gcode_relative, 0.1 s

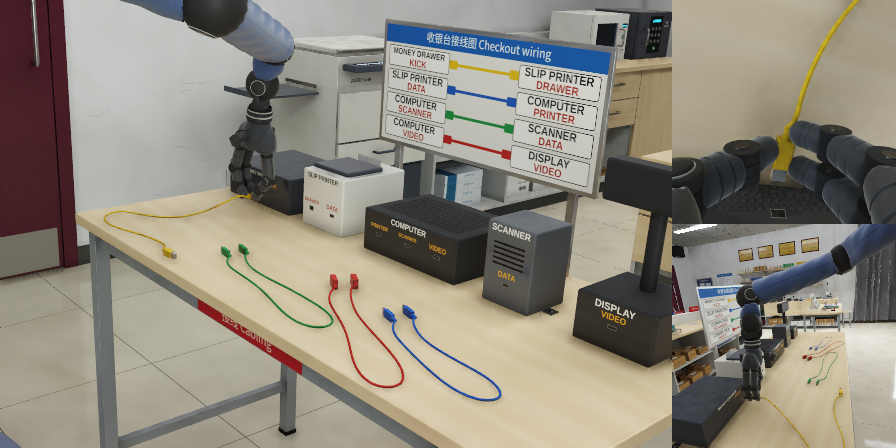R 701 -416 862, 3 15 -99, -2 99 15, 7, tips 0 -16 176, 15 13 178, -15 14 178. Base. Camera -625 -1896 1426, 70 64 -31, 68 -73 4

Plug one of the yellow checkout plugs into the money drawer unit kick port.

G91 G1 X4.0 Y1.1 Z-0.9 A-0.6 B-0.4 C-0.3 S0.0
